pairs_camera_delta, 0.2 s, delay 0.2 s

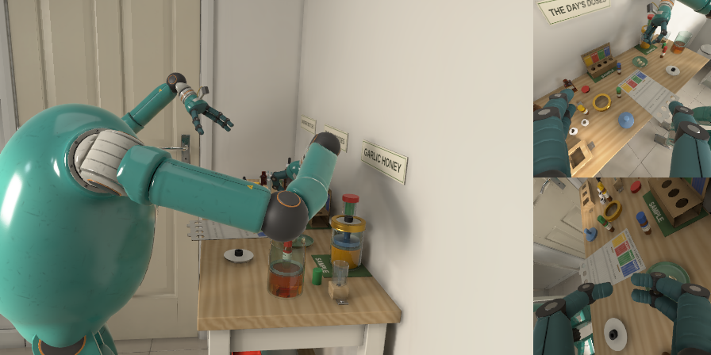R 55 52 1169, -37 54 76, 85 53 4, 22, tips 0 -20 130, 12 19 131, -12 19 131. L -180 -172 1439, 63 74 -24, -56 22 -80, 126, tips 0 75 145, 12 -74 147, -12 -74 147. Base. Camera 466, 4 -97 -23

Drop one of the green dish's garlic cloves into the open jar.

R: position x=+24 y=+51 z=+16 rotation rx=-10.1 ry=-14.4 rz=-29.4 grip=+1 thumb thumb_x=+0 thumb_y=+0 thumb_z=+0 index index_x=+0 index_y=+0 index_z=-1 middle middle_x=+0 middle_y=+0 middle_z=-1 | L: position x=+0 y=+0 z=+0
